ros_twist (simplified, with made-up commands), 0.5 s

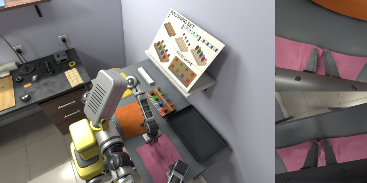R 301 -388 794, 0 5 -100, -100 -2 0, 16. L 297 -153 794, 0 -5 -100, 100 1 0, 17. Base. Camera 11 -500 1881, 30 55 -78, 88 -48 -1

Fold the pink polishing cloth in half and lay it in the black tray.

right_twist: {linear: {x: 0.000, y: -0.001, z: 0.000}, angular: {x: 0.00, y: 0.01, z: 0.00}}
right_gripper: {position: 0.007}
left_twist: {linear: {x: 0.000, y: 0.000, z: 0.000}, angular: {x: 0.00, y: 0.01, z: 0.00}}
left_gripper: {position: 0.006}
cmd_vel: {linear: {x: 0.000, y: 0.000}, angular: {z: 0.000}}
